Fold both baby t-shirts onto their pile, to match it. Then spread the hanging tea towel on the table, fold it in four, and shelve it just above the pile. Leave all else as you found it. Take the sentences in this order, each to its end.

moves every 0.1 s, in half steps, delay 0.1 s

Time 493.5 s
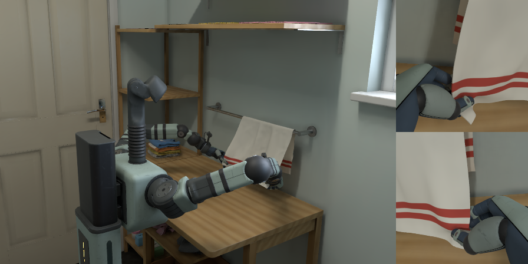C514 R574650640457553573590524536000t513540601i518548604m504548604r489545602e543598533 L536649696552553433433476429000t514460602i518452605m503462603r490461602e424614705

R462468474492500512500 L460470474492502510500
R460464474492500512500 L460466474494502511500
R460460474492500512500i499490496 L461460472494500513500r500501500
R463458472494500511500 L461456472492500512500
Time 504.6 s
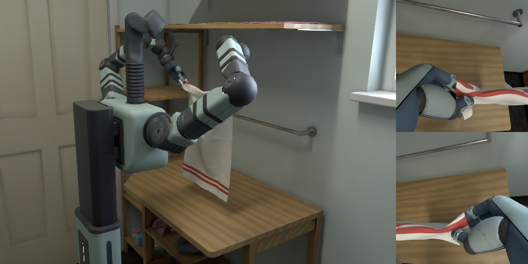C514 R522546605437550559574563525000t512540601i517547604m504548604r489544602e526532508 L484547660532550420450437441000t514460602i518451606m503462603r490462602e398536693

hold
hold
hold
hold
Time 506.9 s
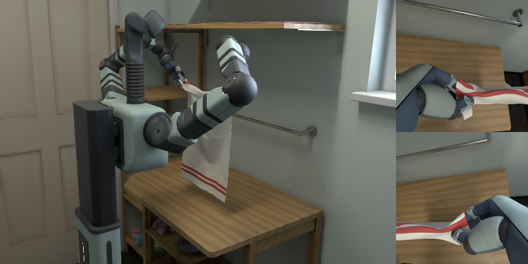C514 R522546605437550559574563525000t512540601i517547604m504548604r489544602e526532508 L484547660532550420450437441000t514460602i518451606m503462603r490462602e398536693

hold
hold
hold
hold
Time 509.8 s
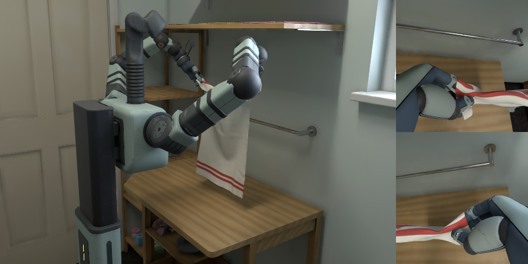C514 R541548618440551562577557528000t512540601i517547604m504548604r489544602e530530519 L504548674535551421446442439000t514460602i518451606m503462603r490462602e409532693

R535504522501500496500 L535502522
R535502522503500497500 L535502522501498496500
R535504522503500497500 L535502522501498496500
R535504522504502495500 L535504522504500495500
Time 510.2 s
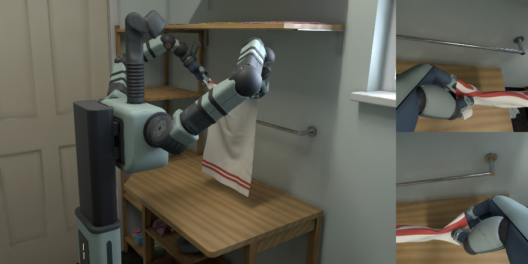C514 R550548623441551563578555529000t512540601i517547604m504548604r489544602e532529524 L512548679537551422445445438000t514460602i518451606m503462603r490462602e415531693

R535504522 L534504524
R535504522501500496500 L534504524501500496500
R534504524504500495500 L535504522502500494500
R534506524504500495500 L535504522504500495500
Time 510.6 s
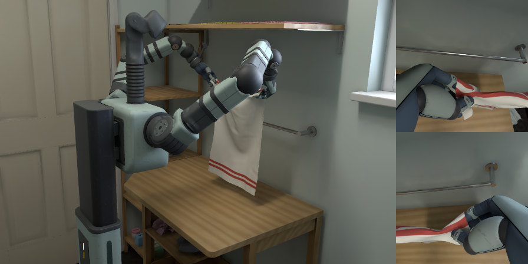C514 R557549629443552564580552529000t512540601i517547604m504548604r489544602e533528530 L520549684538552423443447437000t514460602i518451606m503462603r490462602e421530692

R533504522 L535504522504498495500
R533504522501500496500 L533504522
R533504522504502495500 L533504522501500496500
R531508521504500495500 L531506521504500495500
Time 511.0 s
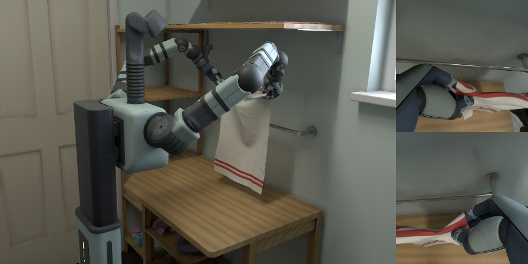C514 R565551634444552565581550530000t512540601i517547604m504548604r489544602e535528536 L527551690539552424442450436000t514460602i518451606m503462603r490462602e428530691

R531506521503500497500 L531508521
R530506519503500497500 L531506519503500497500
R530506519504500495500 L530506519501500496500
R528508518 L528506518501500496500
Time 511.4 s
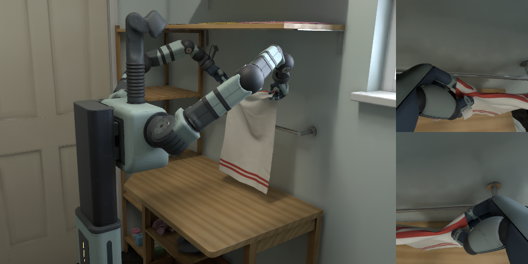C514 R572552639445552566583547532000t512540601i517547604m504548604r489544602e536529542 L535552694540553425440453435000t514460602i518451606m503462603r490462602e435530690

R525506519501502496500 L525506519504500495500
R526506517501502496500 L526506517
R524506517503500497500i500490496 L524506517501498496500
R523506514503500497500 L523506514501498496500
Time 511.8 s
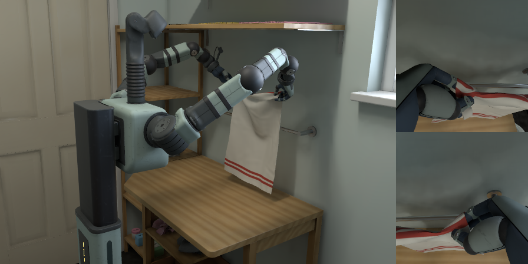C514 R579554643447553567584544532000t512540601i517547604m504548604r489544602e537531549 L541554699542553426439456434000t514460602i518451606m503462603r490462602e441532689

R521506513501500496500 L521506513503500497500
R519504513501500496500 L519506513
R517506512t502513494 L518506510501500496500
R516504510503500499500 L516504510
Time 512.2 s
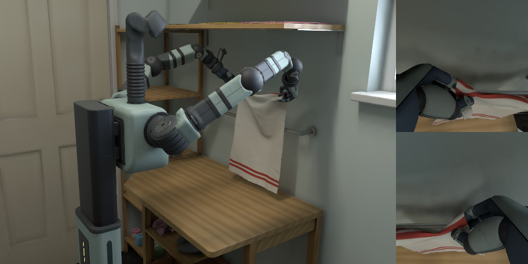C514 R583555646448553567585542532000t513540601i518547604m504548604r489544602e538533554 L545555702543553427439457434000t514460602i518451606m503462603r490462602e447533687

R512504508503500497500 L512504508
R505502504 L505500504
Rm500496498
hold
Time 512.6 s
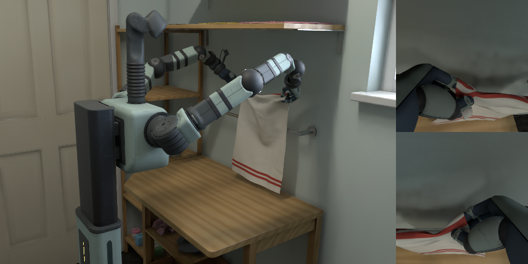C514 R586557648448553568585541533000t513540601i518547604m504548604r489544602e538534557 L549556704543553427438458433000t514460602i518451606m503462603r490462602e451535686

hold
hold
hold
R499500497
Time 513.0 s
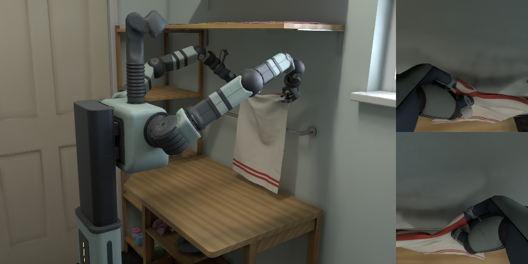C514 R586556648449553568585541533000t513540601i518547604m504548604r489544602e538534557 L549556704544553427438459433000t514460602i518451606m503462603r490462602e451535686

hold
hold
hold
hold
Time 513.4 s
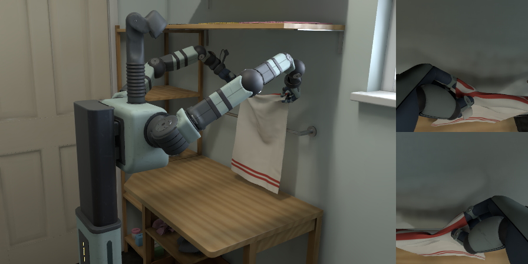C514 R586556648449553568585541533000t513540601i518547604m504548604r489544602e538534557 L549556704543553427438458433000t514460602i518451606m503462603r490462602e451535686

hold
hold
hold
hold
L497500497
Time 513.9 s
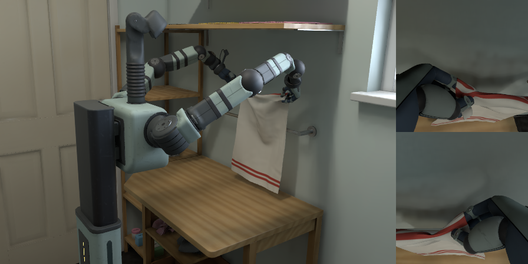C514 R586556648449553568585541533000t513540601i518547604m504548604r489544602e538534557 L549556704543553427438458433000t514460602i518451606m503462603r490462602e451535686

hold
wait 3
R504502501 L501502503
R509504503 L506504508
R511506504 L509506510
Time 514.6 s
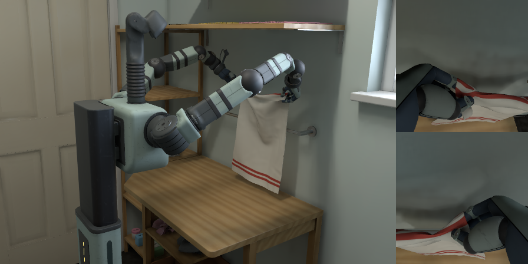C514 R587556648449553568585541533000t513540601i518547604m504548604r489544602e538534558 L549556704544553427438459433000t514460602i518451606m503462603r490462602e451535686

R511506504 L510506508
R509504503498500499500 L506506506
R508504503 L502504505
R504504501 L501504504
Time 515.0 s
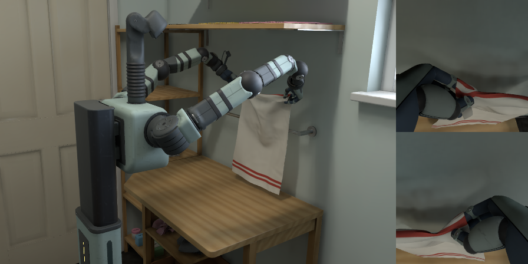C514 R590558650449553567585541533000t513540601i518547604m504548604r489544602e538536563 L551558707543553427438458433000t514460602i518451606m503463603r490462602e456537684

R504506501 L501506503
R503506499 L502508501
R501506498 L501508498
R497506497 L497506497
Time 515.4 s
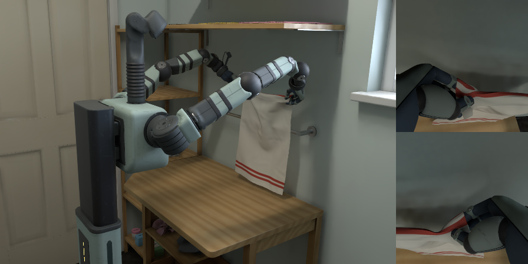C514 R591559651449553567585541533000t513540601i518547604m504548604r489544602e538537565 L552559708543553427438458433000t514460602i518451606m503462603r490462602e458539684

R495506496 L495504496
R495506496 L495504496
R497506497499500502500 L494506498502498501500
R493510496 L493510496
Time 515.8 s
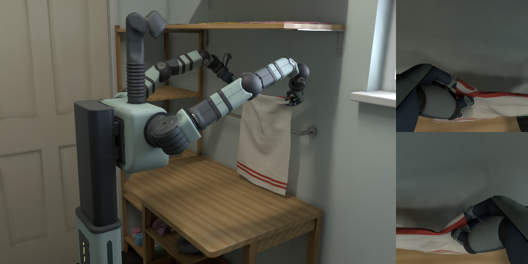C514 R592561651449553567585541533000t513540601i518547604m504548604r489544602e539538564 L553561708543553427438458433000t514460602i518451606m503462603r490462602e457539684

R488512492499500502500 L488510492499500502500
R482512485499500502500 L481512487
R474512483 L475512481497500501500
R469514479497500501500 L469514479
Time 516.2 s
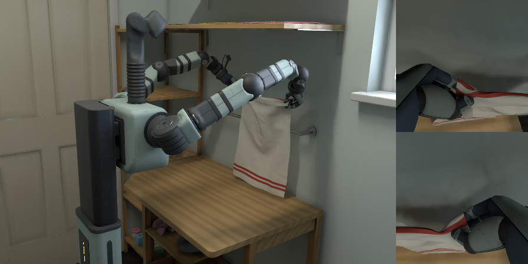C514 R590563649448553567584543532000t513540601i518547604m504548604r489544602e540538561 L551563707543553427439458433000t514460602i518451606m503463603r490462602e453538687

R467514478497500503500 L467516478499500502500e469508523
R465516478 L465518478499500504500
R465518478499500502500e510510463 L465518478
R470518477499500502500 L470516477499500502500
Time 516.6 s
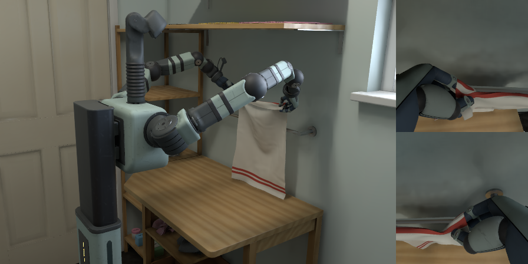C514 R584566645447553566584545532000t513540601i518547604m504548604r489544602e541537551 L545567703543553427440456433000t514460602i518451606m503463603r490462602e444539692

R471518480499500504500 L471516480499500502500
R474516483 L474518483499502504500
R478518484497500503500 L477518486
R480518485 L480518485497500501500
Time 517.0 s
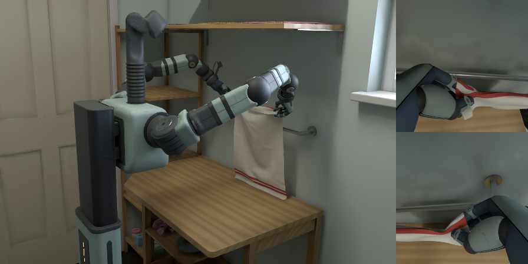C514 R578570641446552566583546531000t513540601i518547604m504548604r489544602e542539543 L539571699541553426440454434000t514460602i518451606m503463603r490462602e437541696

R479518487 L480520485497500501500
R477518486499500502500 L479520487497500503500
R480520485499500504500 L479520487
R482522485 L480520485499500502500
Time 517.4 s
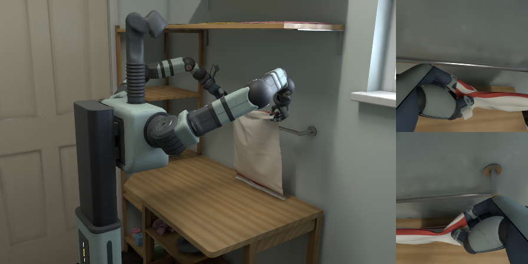C514 R574575639445553565582548530000t513540601i518547604m504548604r489544602e543540539 L535575696541552425441452435000t514460602i518451606m503463603r490462602e432543698

R481522487497500501500 L482520485499500502500
R481520487497500503500 L483522488499500504500
R483518488 L484520490
R490512492 L490512492
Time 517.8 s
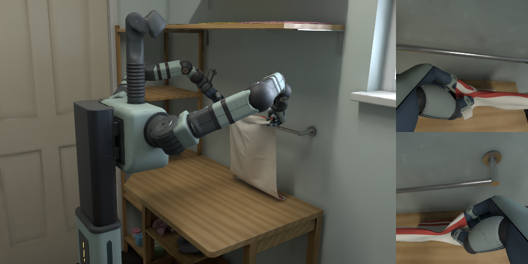C514 R570579636444552564581550529000t513540601i518547604m504548604r489544602e543542535 L532580694540552425442451435000t514460602i518451606m503463603r490462602e429545700

L495504496
hold
hold
hold
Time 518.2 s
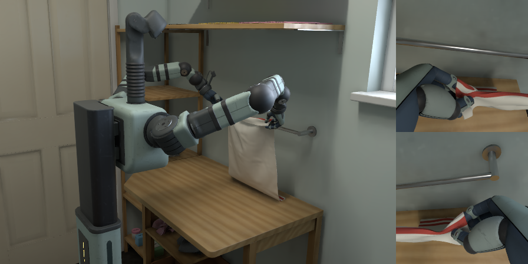C514 R569581635444552564581551529000t513540601i518547604m504548604r489544602e543543534 L531581693539552425442450435000t514460602i518451606m503463603r490462602e428546701

hold
hold
hold
hold
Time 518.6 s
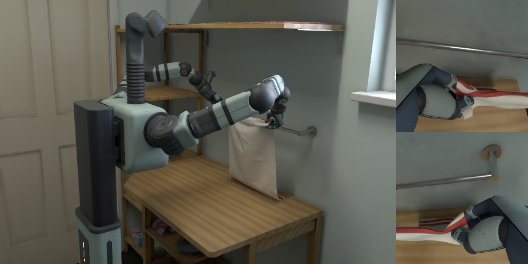C514 R569581635444552564581551529000t513540601i518547604m504548604r489544602e543543534 L530581693539552425442450435000t514460602i518451606m503463603r490462602e428546701

hold
hold
hold
hold
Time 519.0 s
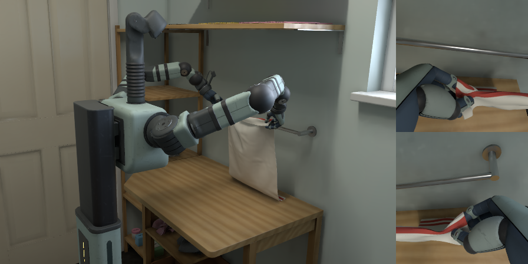C514 R569581635444552564581551529000t513540601i518547604m504548604r489544602e543543534 L531581693539552425442450435000t514460602i518451606m503463603r490462602e428546701

hold
hold
R491508495 L492506493
R485516488499500502500 L485514488497500501500
